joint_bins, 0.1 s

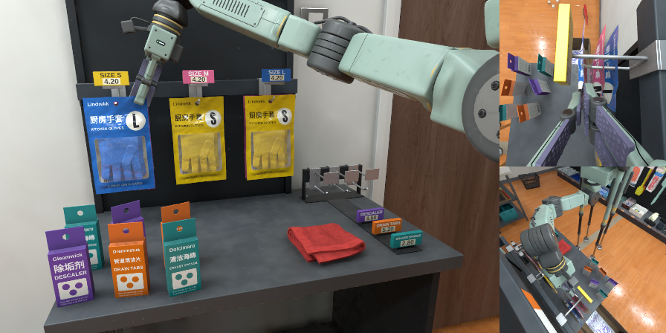R joints 10 99 -67 57 99 -92 151, 843 295 1012, 7 41 -91, 99 -17 0, 1. Torso joints 603. Base. Camera 48 404 1056, 88 -41 -26, -43 -90 -2

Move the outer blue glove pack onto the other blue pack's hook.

128 128 128 127 127 128 128 1 128 128 128 128
